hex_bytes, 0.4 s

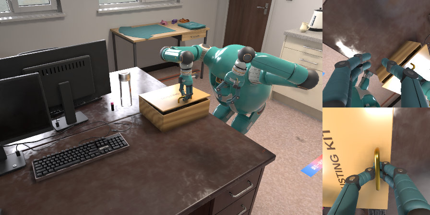R 140 656 1220, 2 100 -2, 56 -3 -83, 0, tips 0 -1 144, 12 2 146, -12 3 145. L 311 566 1041, -25 97 6, -94 -26 24, 23, tips 0 21 145, 12 -20 146, -12 -20 146. Base. Camera 810, 0 51 86, 100 -1 0

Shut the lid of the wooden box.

80180783A8287FC803FFF800800800800800800800800800800800800800800800CFE800800800800800800800800800800800800
